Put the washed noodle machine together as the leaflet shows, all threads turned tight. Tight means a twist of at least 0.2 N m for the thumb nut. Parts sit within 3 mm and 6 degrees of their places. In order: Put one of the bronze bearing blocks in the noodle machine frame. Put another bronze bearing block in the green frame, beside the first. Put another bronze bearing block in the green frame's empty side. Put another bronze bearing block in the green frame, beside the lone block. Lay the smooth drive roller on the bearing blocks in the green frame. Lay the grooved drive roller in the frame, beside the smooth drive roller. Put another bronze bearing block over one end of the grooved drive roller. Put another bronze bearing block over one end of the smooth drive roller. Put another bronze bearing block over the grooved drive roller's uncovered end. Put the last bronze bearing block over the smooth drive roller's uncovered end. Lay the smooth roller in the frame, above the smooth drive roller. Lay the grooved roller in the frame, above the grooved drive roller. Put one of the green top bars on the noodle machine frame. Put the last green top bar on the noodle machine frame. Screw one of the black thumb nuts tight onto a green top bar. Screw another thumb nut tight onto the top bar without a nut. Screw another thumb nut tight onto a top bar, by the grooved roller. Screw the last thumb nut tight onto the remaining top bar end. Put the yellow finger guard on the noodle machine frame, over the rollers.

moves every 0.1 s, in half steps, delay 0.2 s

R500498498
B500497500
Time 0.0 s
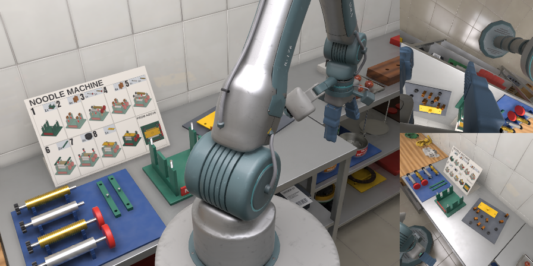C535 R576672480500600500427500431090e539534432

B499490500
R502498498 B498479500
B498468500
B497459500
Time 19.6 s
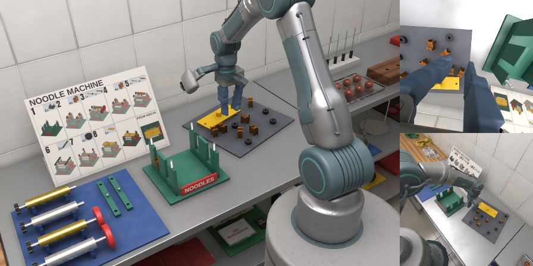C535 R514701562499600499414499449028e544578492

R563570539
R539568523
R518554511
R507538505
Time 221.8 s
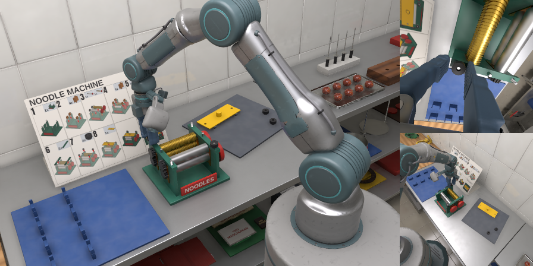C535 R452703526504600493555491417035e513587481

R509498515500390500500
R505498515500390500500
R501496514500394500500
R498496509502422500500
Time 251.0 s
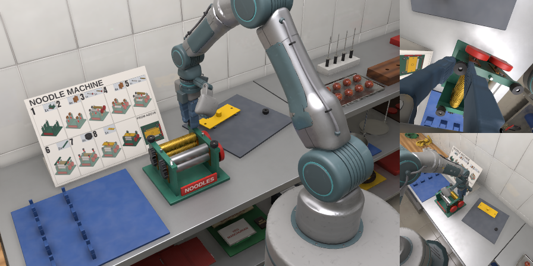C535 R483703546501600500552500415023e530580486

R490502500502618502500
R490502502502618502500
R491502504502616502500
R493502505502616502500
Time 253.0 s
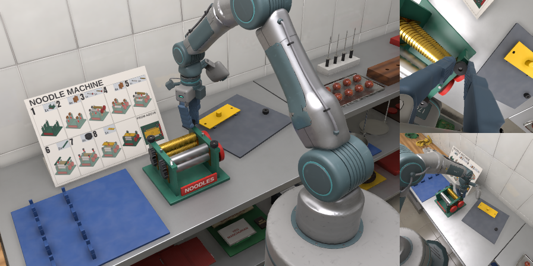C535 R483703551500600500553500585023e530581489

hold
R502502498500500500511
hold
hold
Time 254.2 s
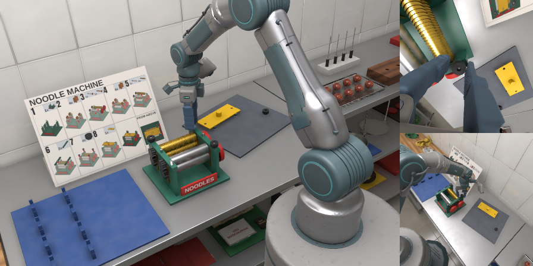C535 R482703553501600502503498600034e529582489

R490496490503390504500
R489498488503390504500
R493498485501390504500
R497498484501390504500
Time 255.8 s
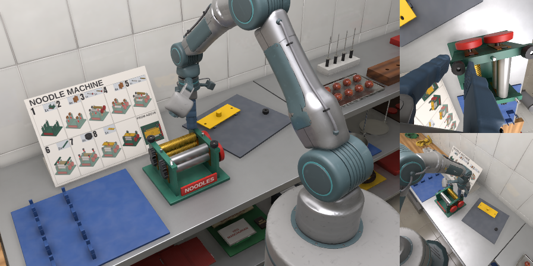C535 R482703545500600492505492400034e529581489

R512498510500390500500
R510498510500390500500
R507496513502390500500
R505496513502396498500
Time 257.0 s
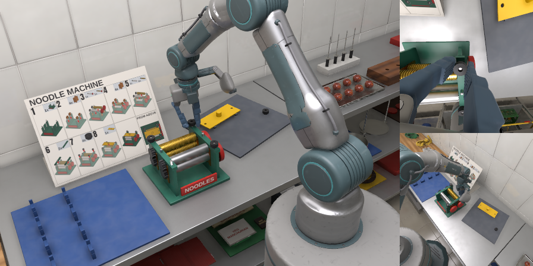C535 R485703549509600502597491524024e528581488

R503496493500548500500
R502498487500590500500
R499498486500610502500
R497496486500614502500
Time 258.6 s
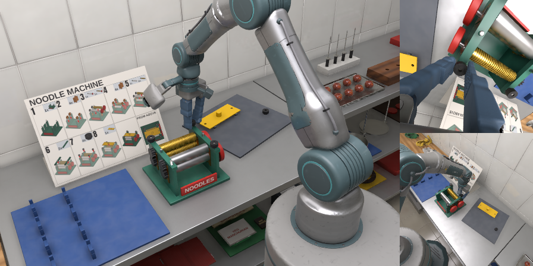C535 R479703547494600495423492436023e530581489

R500496510500614502500
R502496510502612502500
R506496509502612502500
R507496507502614502500
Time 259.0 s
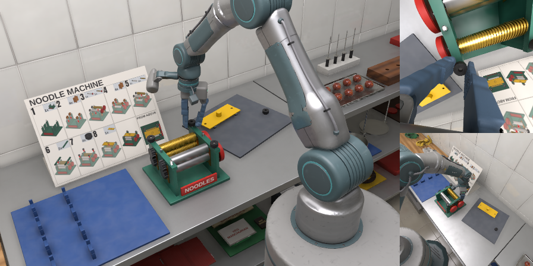C535 R479703549492600501402492516023e530580488

R509496506502614502500
R511496504502612502500
R513496502502612500500
R514496499502614500500
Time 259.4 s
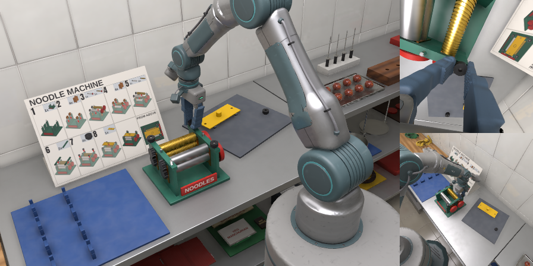C535 R480703551496600507447492584023e530580487

R514496497502614500500
R513496495502604500500
R507496496502566500500
hold
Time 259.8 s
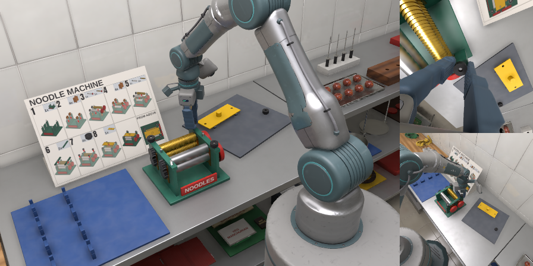C535 R483703552502600508528492596023e529580487

R502496500
hold
R502496500502500500511
hold
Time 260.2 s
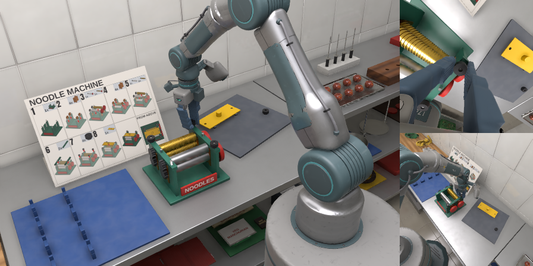C535 R484703551504600507554492584023e529581487

hold
R502498498502500498500
R500498498502492498500
R496498503500454500500
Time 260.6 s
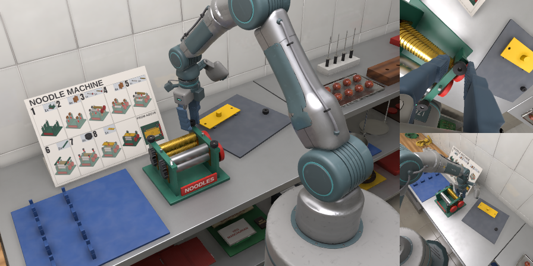C535 R484703552504600507554491583035e529581487

R491498506500412500500
R489498504500394500500
R485498499500390500500
R487496494500390500500
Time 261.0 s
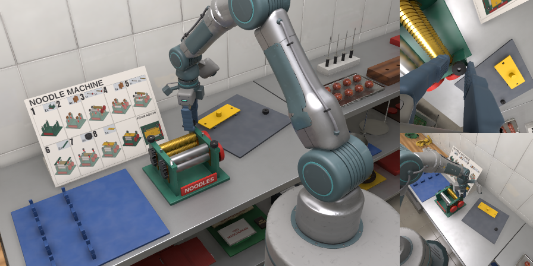C535 R482703553502600509514491599035e529581487

R488496492500390500500
R490498490500390500500
R489498488500388500500
R493498485498388500500
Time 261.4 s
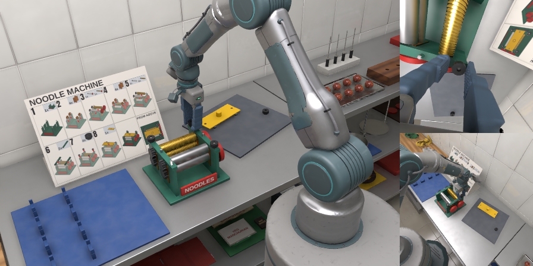C535 R479703552495600507437492577035e529580487

R495498483498390500500
R498498482498390502500
R502496481500390502500
R507496482500390500500
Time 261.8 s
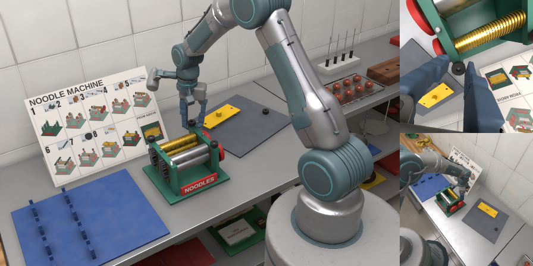C535 R478703549492600502401492515035e529581488

R509498484500390498500
R510500488498390498500
R512498489498388500500
R516498491500388500500
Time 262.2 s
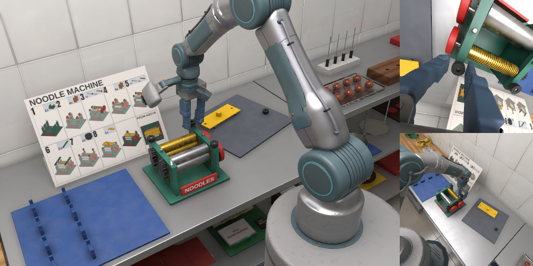C535 R479703546494600495429492430035e529581488

R517498493500390500500
R518498496500390498500
R516498501500390498500
R515498503500390498500
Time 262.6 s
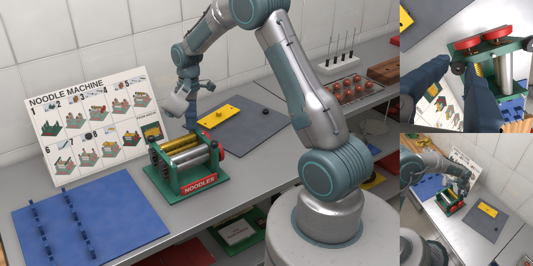C535 R482703544500600492505492400035e529581489

R514498507500390498500
R512496510500390498500
R511496512500390498500
R507498513502390500500
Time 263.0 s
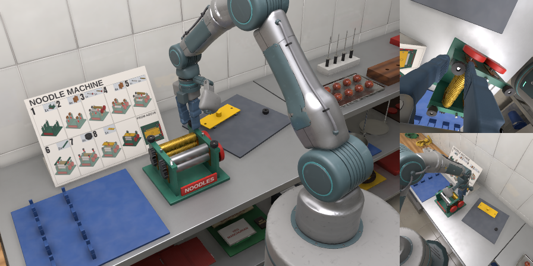C535 R485703546507600495577491436035e528582489

R503498514502396500500
R500496508500424500500
R496498503500454500466
R498498500502480500500
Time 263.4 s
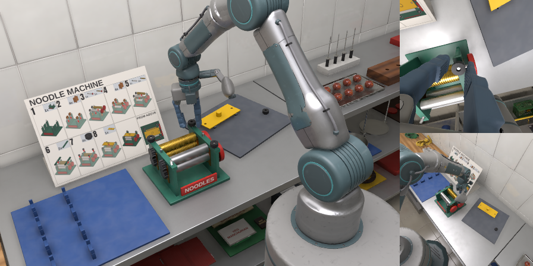C535 R486703549509600501599491509035e528581488

R500498498
R502498498500500500500
R502498498
hold
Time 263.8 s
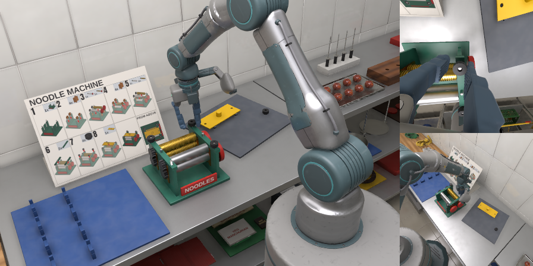C535 R485703549508600503597491523035e528581488

hold
hold
R504496497500508500500
R503496493500548500500
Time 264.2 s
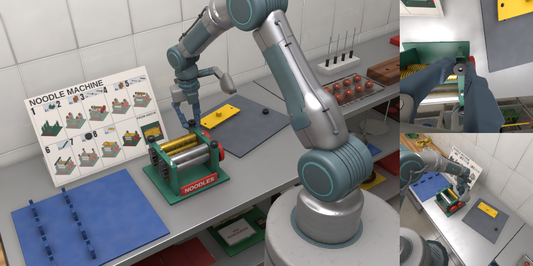C535 R485703549508600502597491523024e528581488

R502496487500590500500
R499496486500610500500
R497496486500612500500
R495496487500612502500
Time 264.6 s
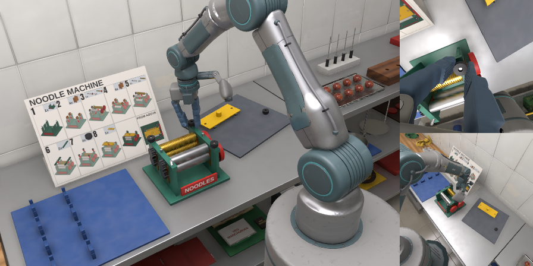C535 R485703548509600498597491478024e528582488

R494496489500612502500
R492496489500612500500
R490496492500614500500
R489496494500614502500
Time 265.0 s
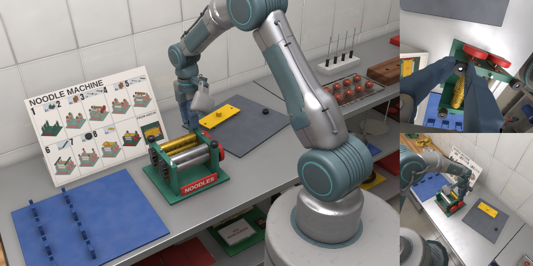C535 R483703546505600493548492413024e528582489

R489496496500612502500
R490496500500612502500
R490496502500614502500
R491496504500614502500
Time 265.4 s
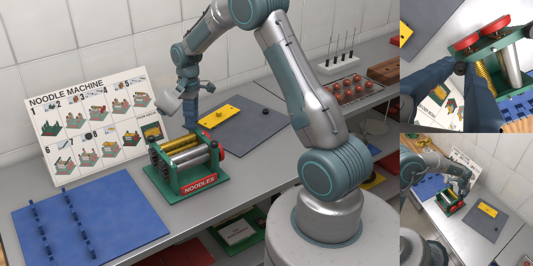C535 R481703546498600492467492406024e529582489

R493496505500612502500
R495496507500612502500
R498496509500614502500
R500496508502614502500
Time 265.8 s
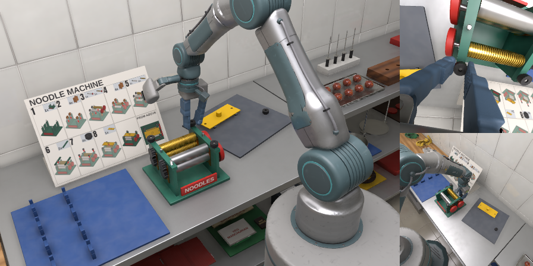C535 R479704548493600497407492463023e530581489

R502496510502612502500
R504496509502612502500
R507496507502612502500
R509496506502614502500
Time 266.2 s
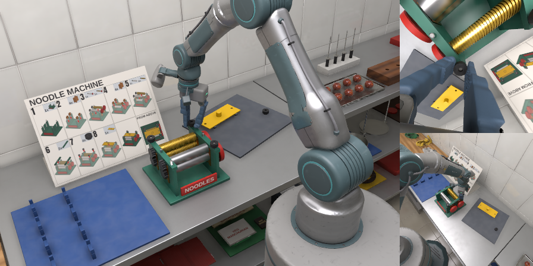C535 R479704550493600503411492545023e530580488

R511496504502614502500
R513496502502612502500
R512496500502612500500
R514496497502614500500
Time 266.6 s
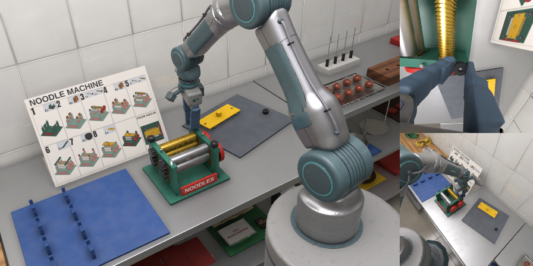C535 R481704552498600508476492597023e529580487

R511496496502606500500
R507496496502566500500
hold
hold
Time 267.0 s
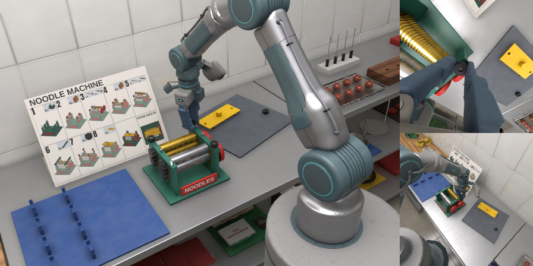C535 R483704551504600507551492586023e529581487

hold
R502496500502500500511
hold
hold
hold
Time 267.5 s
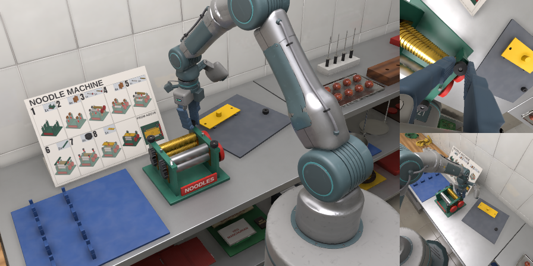C535 R484704551504600507554492584023e528581487

hold
hold
R498498500500476500500
R493498505500432500500
R491498506500400500500
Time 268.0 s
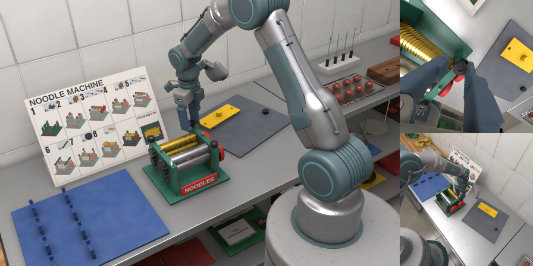C535 R484703552505600507554491584035e528581487

R488498502502390500500
R485496497502390500500
R486496493500390500500
R488498490500390500500
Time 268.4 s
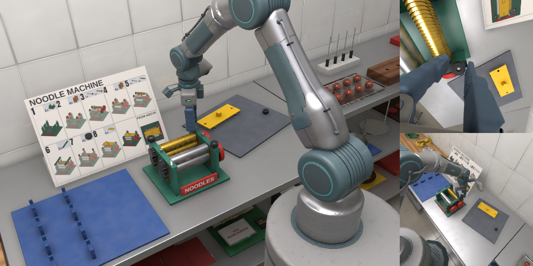C535 R482704553500600509493491599035e529581487

R489498488500388500500
R491498485500388500500
R495498485498390500500
R496498482498390500500
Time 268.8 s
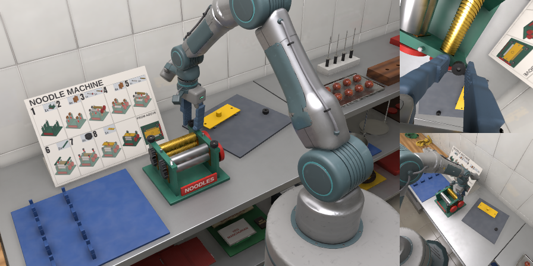C535 R479703551494600506422492562035e529580487

R500496482498390500500
R505496483500390500500
R507498484500390500500
R509498486498388500500
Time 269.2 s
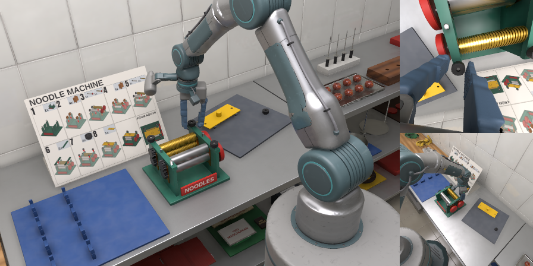C535 R478703548492600499402492484035e529581488

R512498487498388500500
R514498489500390500500
R516498491500390498500
R517498495500390498500
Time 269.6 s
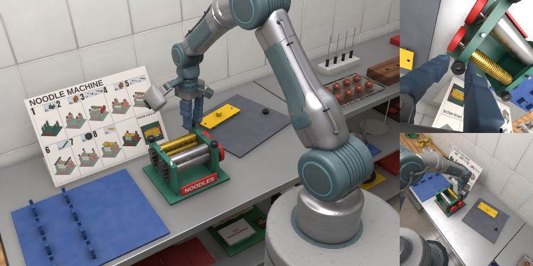C535 R479703545495600493446492416035e529581489

R516498501500390498500
R515498503500390498500
R515498505500390498500
R514498507500390498500
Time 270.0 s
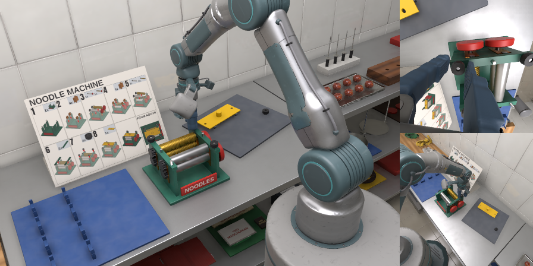C535 R483703545502600492525492404035e529582489

R512496510500390500500
R509496513500390500500
R505498513500390498500
R500498510502408498500
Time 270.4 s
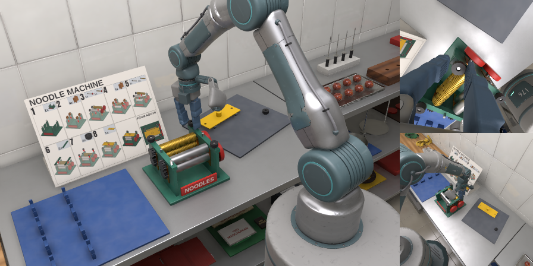C535 R485703547507600496588492454035e528582489

R497498507502440500500
R496496503500468500466
R500498500500488500500
hold
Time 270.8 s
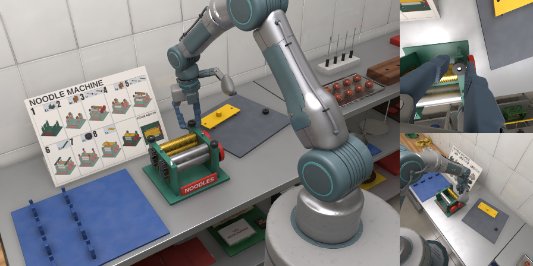C535 R485703549509600502598491518035e528582488

hold
hold
hold
R503496495500526500500
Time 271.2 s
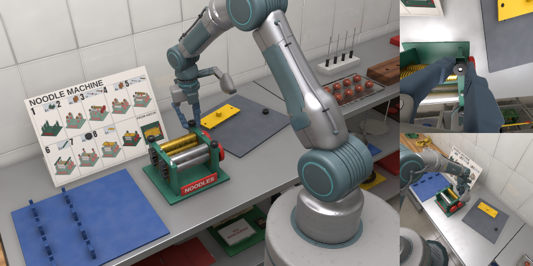C535 R485704549509600502597491523024e528582488

R502496489500570500500
R501496485500602500500
R499496484500612500500
R495496485500612500500
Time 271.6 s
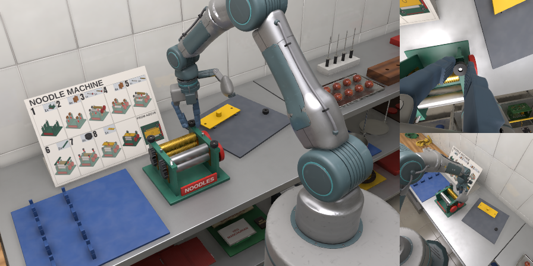C535 R485704549509600500600491499024e528582488

R493496487500612500500
R491496487500614502500
R490496490500614502500
R488496492500612502500
